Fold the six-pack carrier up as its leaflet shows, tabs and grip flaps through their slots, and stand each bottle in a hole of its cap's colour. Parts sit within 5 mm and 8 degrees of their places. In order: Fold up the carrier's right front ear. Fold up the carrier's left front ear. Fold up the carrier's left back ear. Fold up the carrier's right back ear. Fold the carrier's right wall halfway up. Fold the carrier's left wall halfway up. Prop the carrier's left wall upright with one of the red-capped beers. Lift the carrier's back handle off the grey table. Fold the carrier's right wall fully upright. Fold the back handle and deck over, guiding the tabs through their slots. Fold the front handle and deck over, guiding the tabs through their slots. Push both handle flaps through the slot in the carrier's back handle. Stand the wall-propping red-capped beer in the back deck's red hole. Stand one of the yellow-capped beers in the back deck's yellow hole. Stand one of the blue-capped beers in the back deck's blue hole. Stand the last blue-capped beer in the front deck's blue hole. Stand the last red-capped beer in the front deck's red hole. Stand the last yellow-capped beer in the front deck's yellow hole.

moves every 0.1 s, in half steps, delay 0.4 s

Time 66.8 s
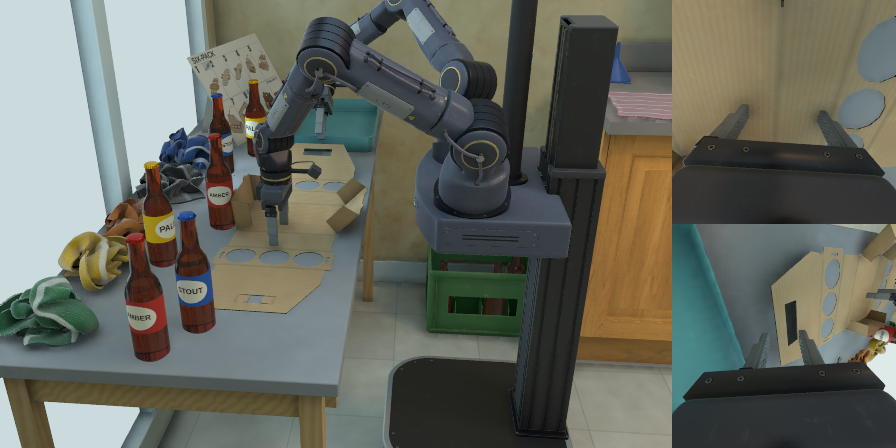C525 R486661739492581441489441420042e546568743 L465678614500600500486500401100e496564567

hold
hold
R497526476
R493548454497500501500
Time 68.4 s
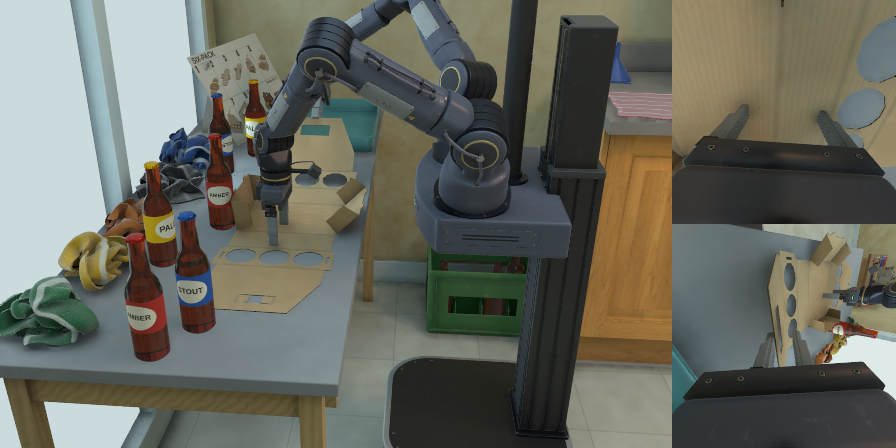C525 R484645725490568427491426433024e549563742 L465678614500600500486500401100e496564567

hold
R501498498
hold
hold
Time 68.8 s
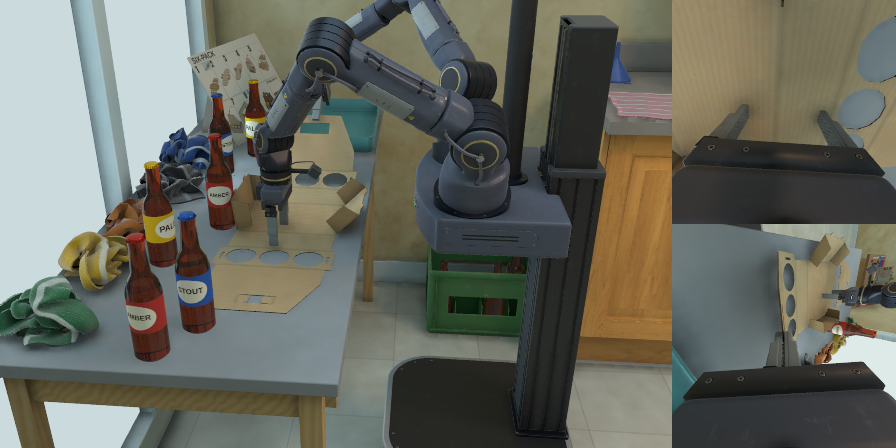C525 R483646725490567427491426434001e549563742 L465678614500600500486500401100e496564567

R499458484
R497418466
R494398445
R492410434
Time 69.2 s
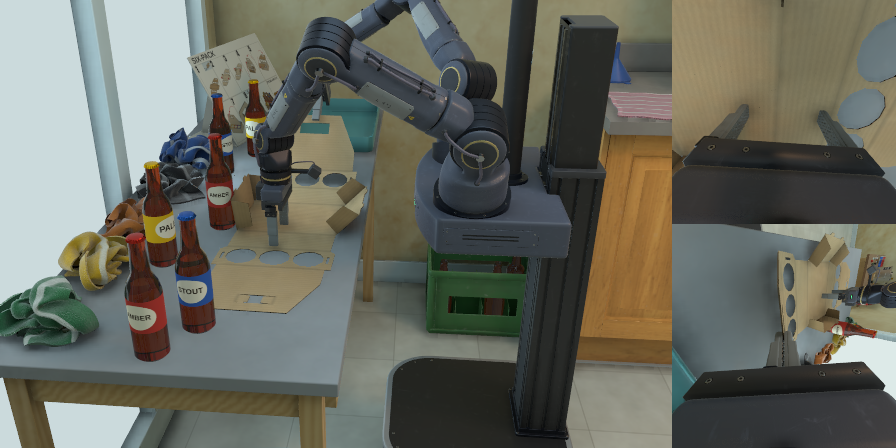C525 R483646725490567426491426434001e549563742 L465678614500600500486500401100e496564567

R492430434
R493454439
R494466442
R494468442
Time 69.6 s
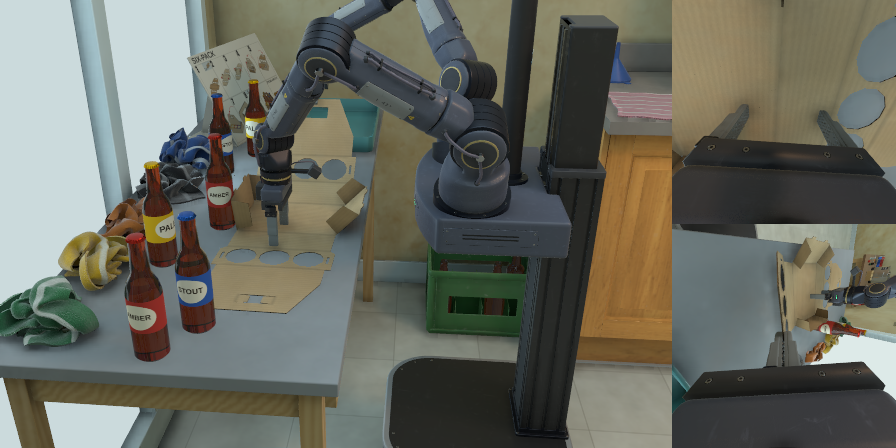C525 R483630719490568427490427433001e552554737 L465678614500600500486500401100e496564567

R490468423
R488470402
R486482390
R486498393
